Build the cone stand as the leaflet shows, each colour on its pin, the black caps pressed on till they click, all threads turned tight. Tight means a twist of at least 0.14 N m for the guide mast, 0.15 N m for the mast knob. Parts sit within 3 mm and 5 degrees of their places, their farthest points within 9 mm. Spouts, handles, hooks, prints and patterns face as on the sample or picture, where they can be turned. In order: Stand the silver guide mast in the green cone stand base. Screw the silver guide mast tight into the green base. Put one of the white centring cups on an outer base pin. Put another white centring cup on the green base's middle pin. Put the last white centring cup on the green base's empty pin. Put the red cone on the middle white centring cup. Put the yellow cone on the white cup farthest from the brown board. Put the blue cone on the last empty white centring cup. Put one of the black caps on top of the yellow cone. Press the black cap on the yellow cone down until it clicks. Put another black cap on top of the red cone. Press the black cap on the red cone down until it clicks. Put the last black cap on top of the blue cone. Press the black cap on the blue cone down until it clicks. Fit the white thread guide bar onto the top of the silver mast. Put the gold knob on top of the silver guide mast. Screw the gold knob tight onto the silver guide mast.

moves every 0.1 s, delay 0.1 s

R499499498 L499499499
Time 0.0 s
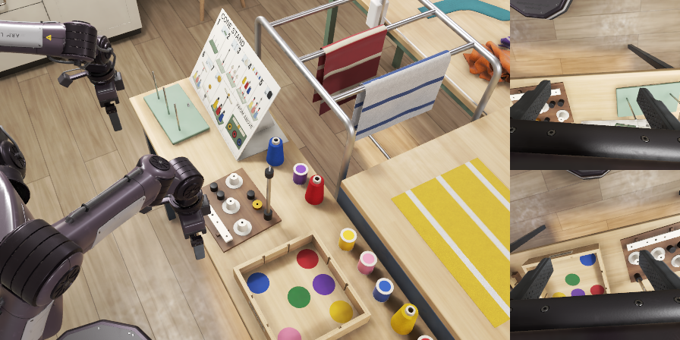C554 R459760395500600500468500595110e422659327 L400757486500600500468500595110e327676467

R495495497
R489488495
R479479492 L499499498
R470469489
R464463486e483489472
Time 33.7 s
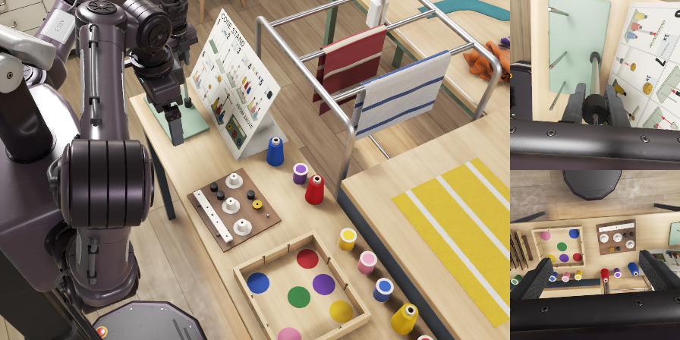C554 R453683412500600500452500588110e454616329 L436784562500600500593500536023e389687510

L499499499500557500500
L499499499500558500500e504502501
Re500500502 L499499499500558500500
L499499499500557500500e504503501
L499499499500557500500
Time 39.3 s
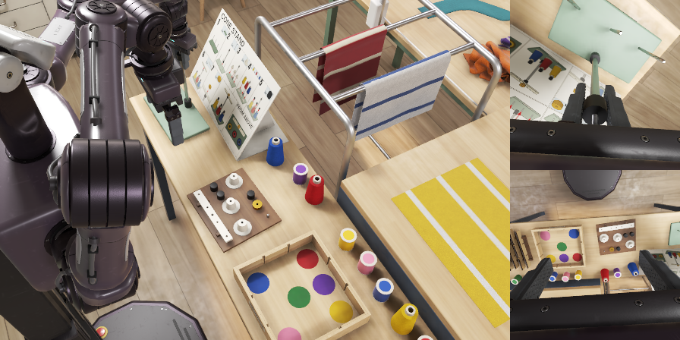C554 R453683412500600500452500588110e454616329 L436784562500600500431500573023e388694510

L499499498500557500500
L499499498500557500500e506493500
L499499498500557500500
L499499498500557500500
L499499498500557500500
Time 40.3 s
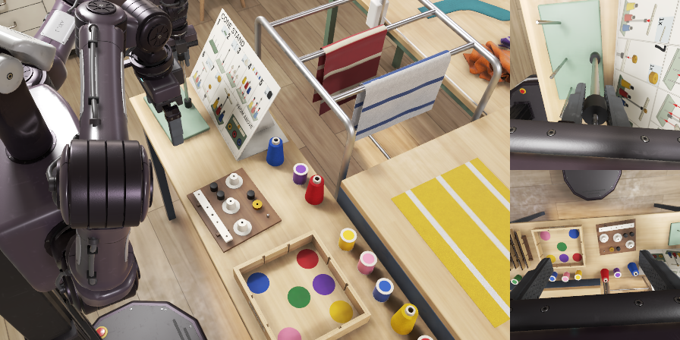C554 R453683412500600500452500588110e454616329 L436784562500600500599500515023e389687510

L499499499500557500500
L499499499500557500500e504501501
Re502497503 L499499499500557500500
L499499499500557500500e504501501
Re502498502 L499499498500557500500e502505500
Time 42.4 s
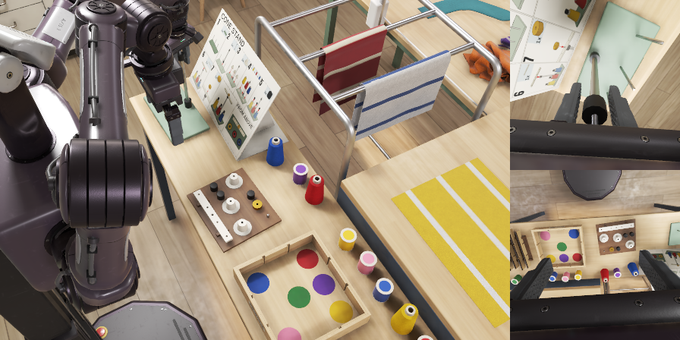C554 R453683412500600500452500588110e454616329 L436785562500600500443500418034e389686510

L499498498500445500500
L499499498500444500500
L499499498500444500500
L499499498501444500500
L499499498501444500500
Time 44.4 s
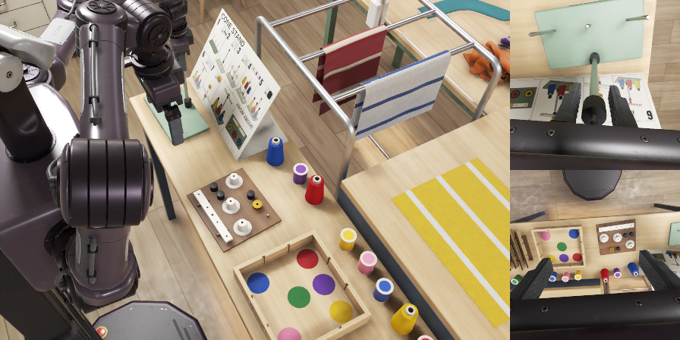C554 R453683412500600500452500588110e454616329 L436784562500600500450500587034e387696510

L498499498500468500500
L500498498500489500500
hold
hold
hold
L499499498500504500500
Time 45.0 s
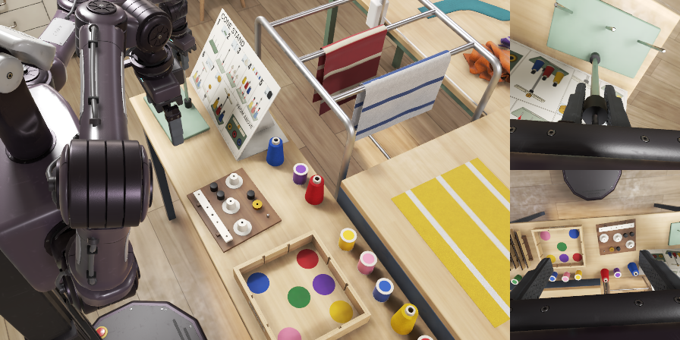C554 R453683412500600500452500588110e454616329 L436784562500600500427500569023e388695510

L499499498500525500500
L499499498500546500500
L499499498500556500500
L499499498500558500500e506493500
L499499498500558500500
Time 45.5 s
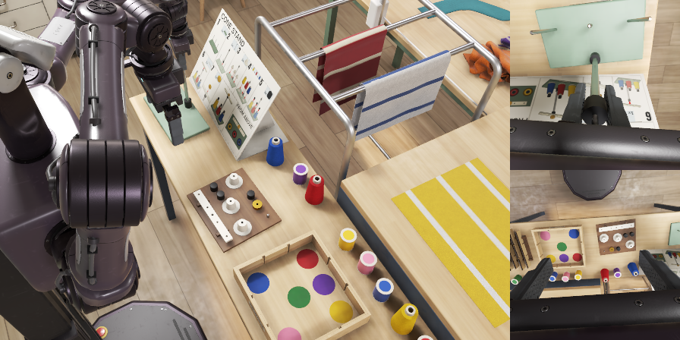C554 R453683412500600500452500588110e454616329 L436785562500600500488500599023e388693510

L499499498500557500500
L499499498500557500500
L499499498500558500500
L499499498500558500500
L499499498500558500500e506492498
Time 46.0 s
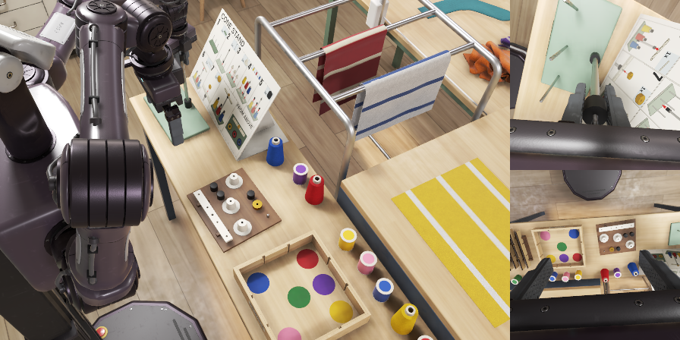C554 R453683412500600500452500588110e454616329 L436785562500600500583500556023e388690510

L499499498500558500500
L499499498500557500500
L499499498500557500500
L499499498500558500500e505501500
L499499498500558500500
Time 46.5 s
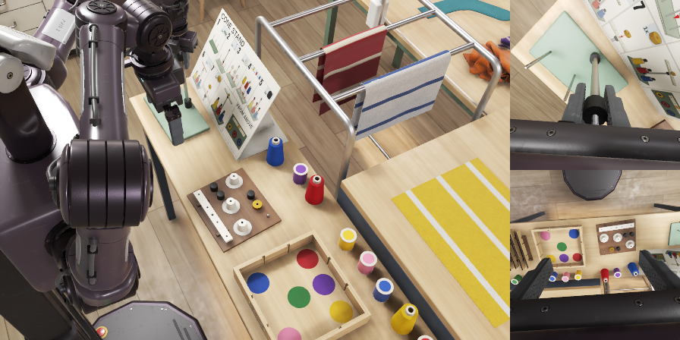C554 R453683412500600500452500588110e454616329 L436785562500600500587500451023e389687510

L499499498500558500500e504503500
L499499498500558500500
L499499498500557500500e504502500
L499499498500558500500
L499499498500554500500
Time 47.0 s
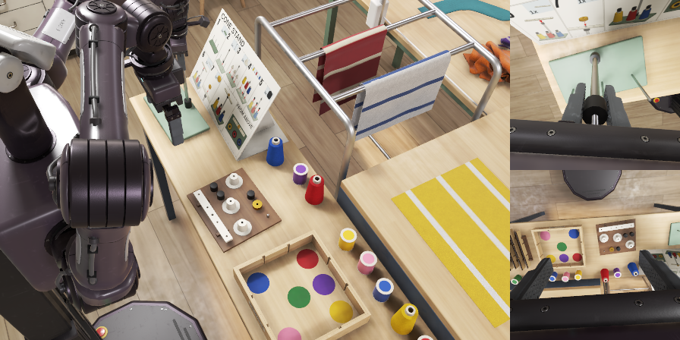C554 R453683412500600500452500588110e454616329 L436785562500600500497500400023e389686510

L500499498500534500500
L500499498500513500500
hold
hold
L499499498500501499511
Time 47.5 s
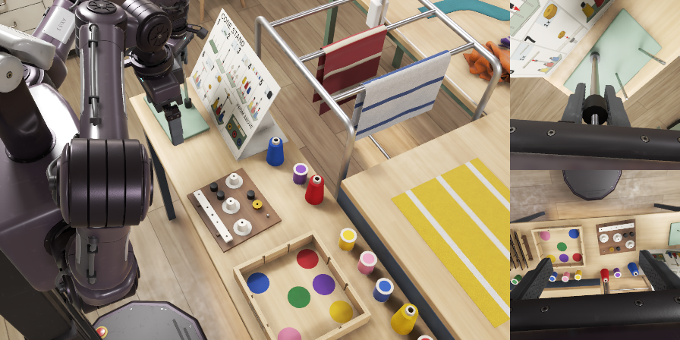C554 R453683412500600500452500588110e454616329 L436785562500600500457500410023e390685510

hold
L499499498500500500500
hold
hold
hold
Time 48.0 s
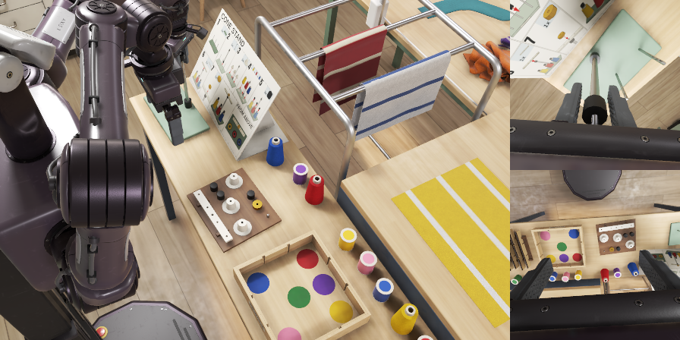C554 R453683412500600500452500588110e454616329 L436785562500600500457500410034e389685510

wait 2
L499488498
L499476498500499499500
L500461498
L500450497499498499510
L503445492499496498500
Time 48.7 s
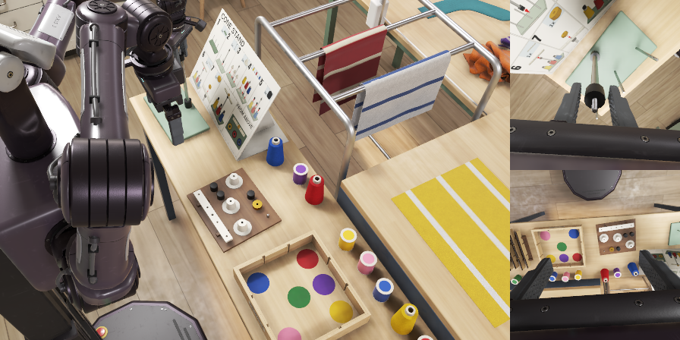C554 R453683412500600500452500588110e454616329 L436772562501600500458500409034e385679510

L506450485498494496500
L514477471497490494500
L521508458497486492500
L523527454497485491500
L523533455498486491500
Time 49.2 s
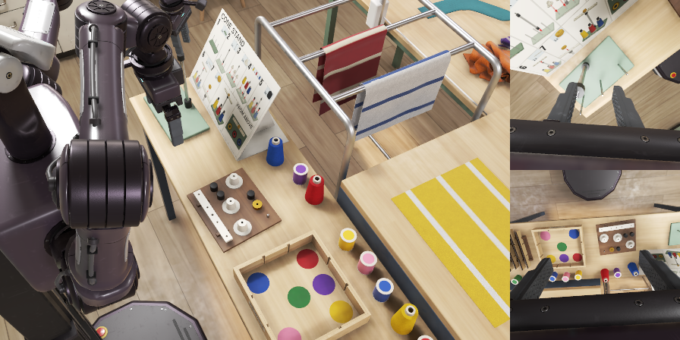C554 R453683412500600500452500588110e454616329 L443761548513599497475500403044e372679509

L523534455498486491500
L524534455499486490500
L524534455500487490500
L523534455500487490500
L523535456500486490500
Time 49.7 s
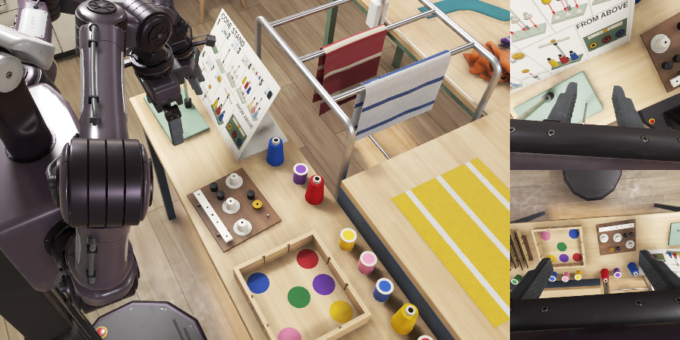C554 R453683412500600500452500588110e454616329 L456780525530596501501501400044e368687509

L523535456500486490500
L522535456501486490500
L522535457502486490500e529513502
L522534457502487491500e536517500
L522533458503487491500
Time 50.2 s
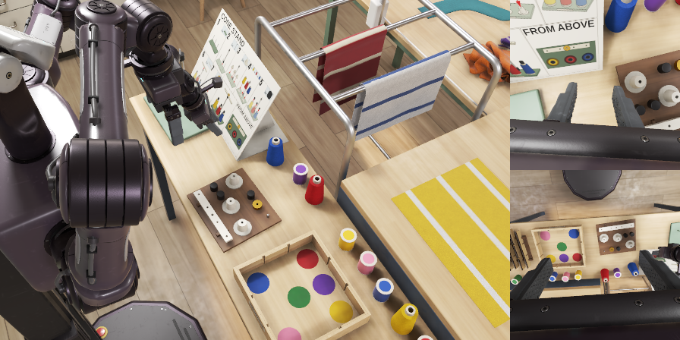C554 R453683412500600500452500588110e454616330 L469799502544589513527500404044e380694510

L520532460503487492500
L517529464503489493500
L512521472503492494500
L507513482502494496500
L503506491
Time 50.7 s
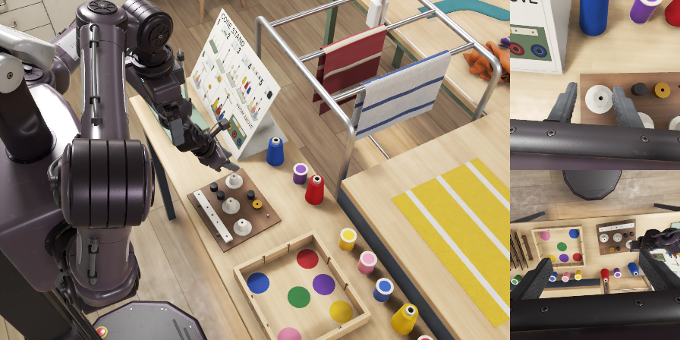C554 R453683412500600500452500588110e454616330 L479813484551582527546500411044e397708506

hold
L500499499
hold
hold
hold
L500508499
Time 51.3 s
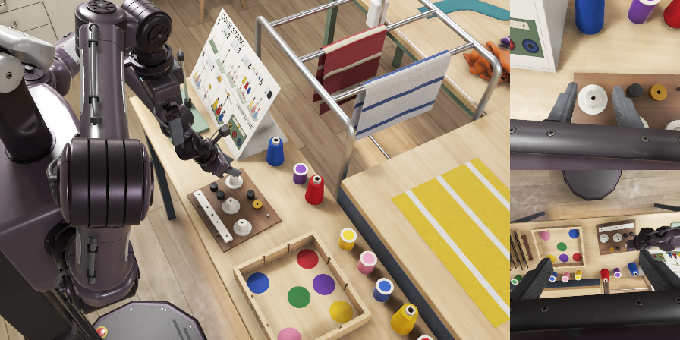C554 R453683412500600500452500588110e454616330 L479815483551581528547500412044e397708505

L500518499500500499500
L499525499
L499526499
L499520499e511510493
L500512499
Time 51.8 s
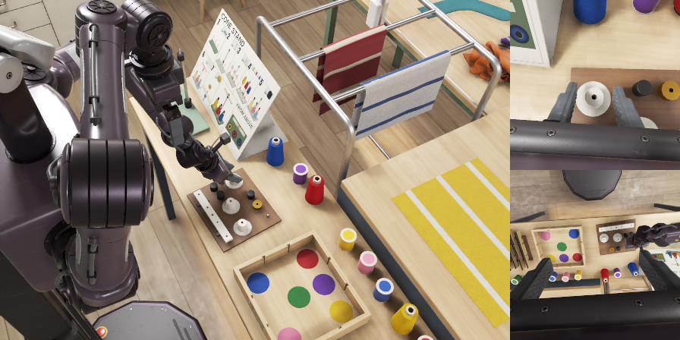C554 R453683412500600500452500588110e454616330 L479826483552581528547500412044e402714502

L500505499
hold
L499499499
L499499499500500500477
hold
hold
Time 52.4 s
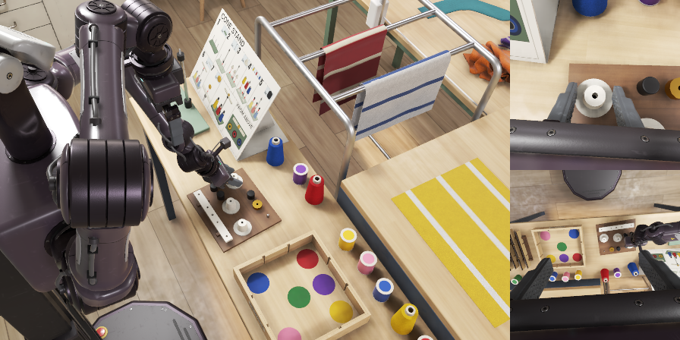C554 R453683412500600500452500588110e454616330 L479828483552581528547500412044e403715501

hold
hold
hold
L500499499501500500493
L500499499501500500504
hold
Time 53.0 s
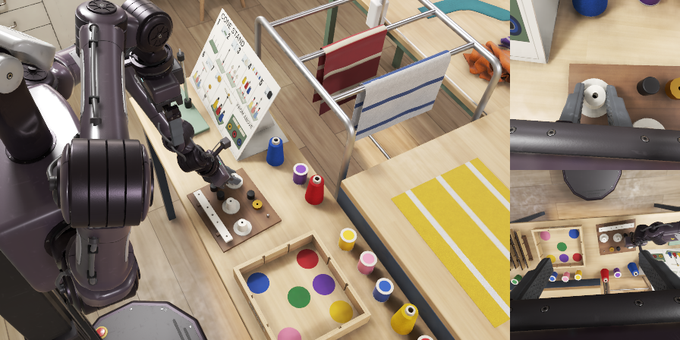C554 R453683412500600500452500588110e454616330 L479828483552581528547500412026e403715501

hold
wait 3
L499488498
L498475500
L493463507
L486456516
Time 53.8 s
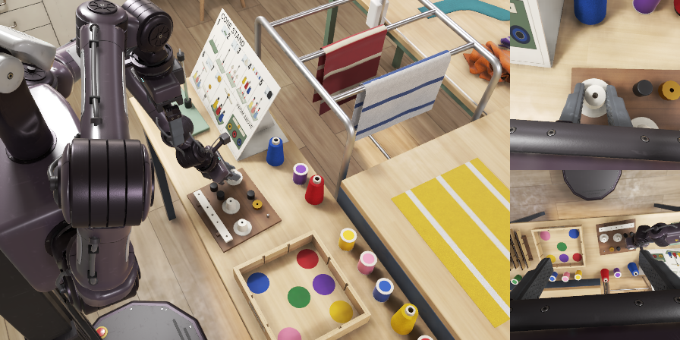C554 R453683412500600500452500588110e454616330 L478819484552581528547500412027e398709505

L477459528
L469467538
L466472543
L466473543
L466472542
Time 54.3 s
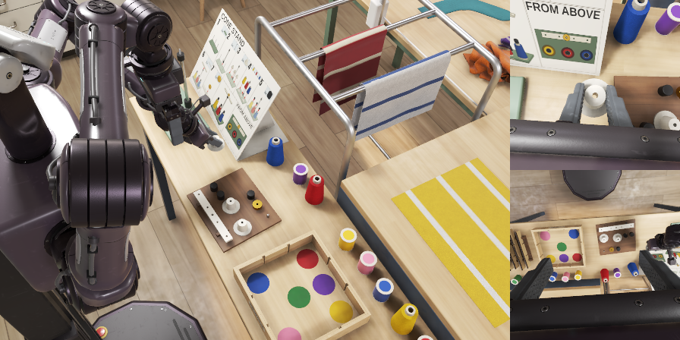C554 R452683413500600500452500588110e454616330 L462800505552581528547500412027e369696509

L466472542
L465473543
L465476544
L464481545
L463486547
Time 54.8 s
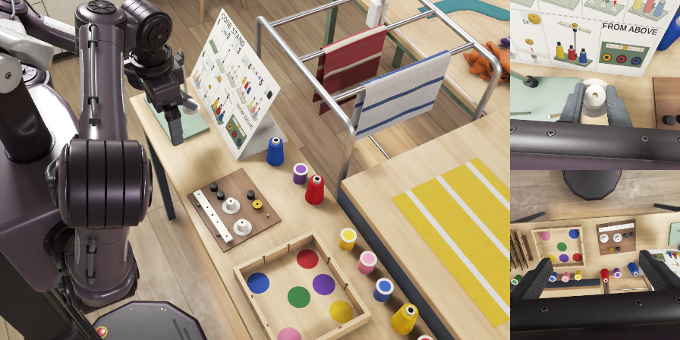C554 R453683412500600500452500588110e454616329 L443787530552581528547500412027e343690500

L462491548
L462496547
L462502547
L463507547
L465509544
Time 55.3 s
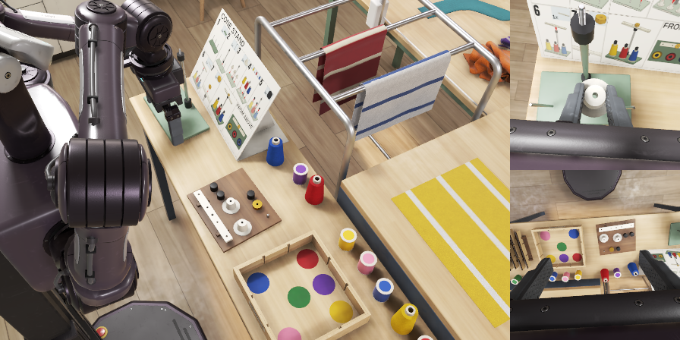C554 R453683412500600500452500588110e454616329 L422787557552581528547500412027e337688497

L468509540
L475507529
L484504518
L493501507
hold
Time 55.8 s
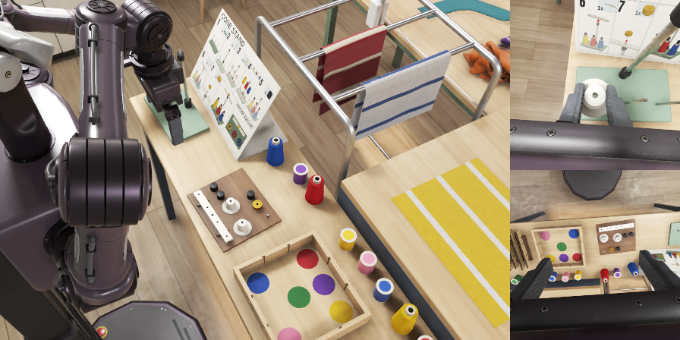C554 R453683413500600500452500588110e454616329 L410790571552581528547500412027e340689499

hold
hold
L500501499
L500504500
L500506499
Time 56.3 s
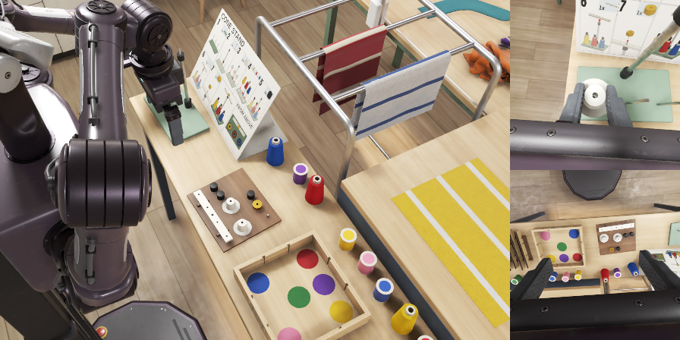C554 R453683412500600500452500588110e454616329 L410791571552581528547500412027e341689499

L500507498
L499509498500500500500
L499510499
L500515499
L500523498
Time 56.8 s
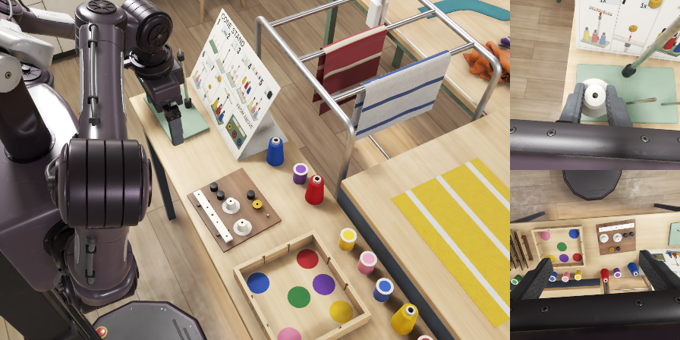C554 R453683412500600500452500588110e454616329 L410798572552581528547500412027e345691502

L500531499
L500537499
L500539499
L500536498
L500528498
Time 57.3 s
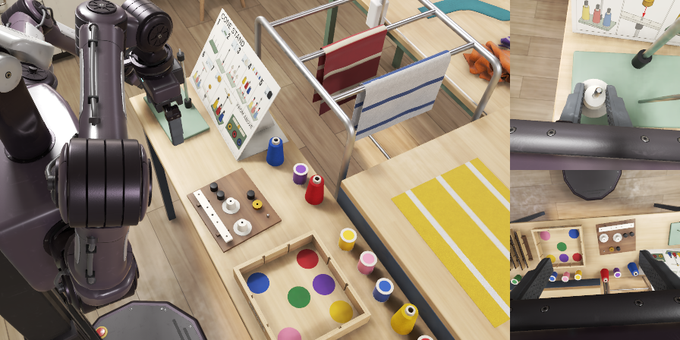C554 R453683412500600500452500588110e454616329 L411818572552581528547500412026e360701506

L499520498
L499514498
L499510499
L500505499
hold
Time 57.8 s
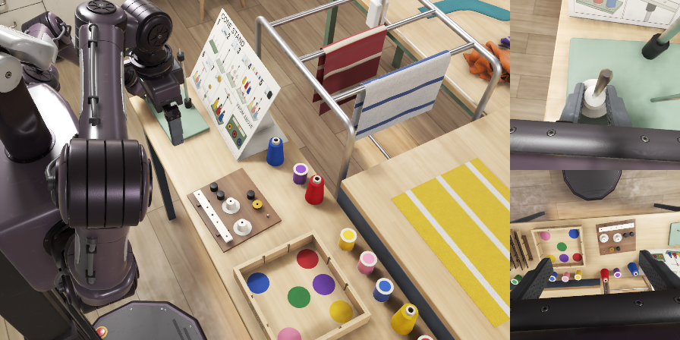C554 R453683412500600500452500588110e454616329 L411826572552580528547500412026e365709506

hold
hold
L500500498500500500516
hold
hold
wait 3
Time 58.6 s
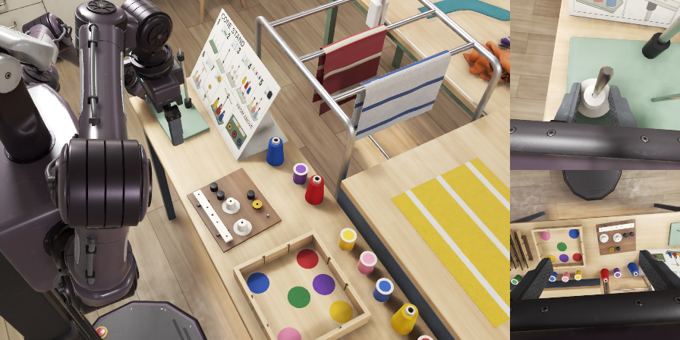C554 R453683412500600500452500588110e454616329 L411827571552581528547500412042e365709506

hold
hold
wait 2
L500498499
L500498499
hold
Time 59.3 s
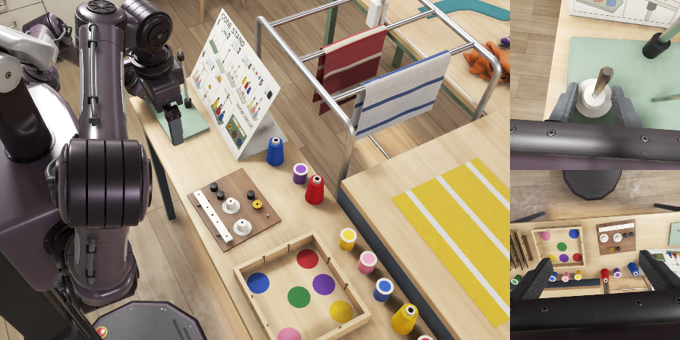C554 R453683412500600500452500588110e454616329 L411826572552581528547500412042e365709506

hold
L495487497
L491475494
L485461491
L483452486500501500503
L488452473499502500500
